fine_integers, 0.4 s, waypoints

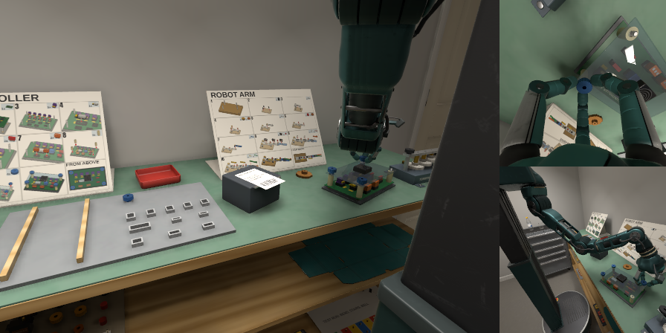R 434 -451 73, 0 0 -100, -38 92 0, 23, tips 0 -19 152, 20 12 152, -15 9 153. Base. Camera -170 290 365, 83 -43 -36, -45 -89 3
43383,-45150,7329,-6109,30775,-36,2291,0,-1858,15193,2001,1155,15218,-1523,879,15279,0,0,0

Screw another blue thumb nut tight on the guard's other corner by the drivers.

43339,-45136,7277,170,31413,-38,556,0,-1173,14858,1006,571,14788,-570,349,14733,-3,1,0
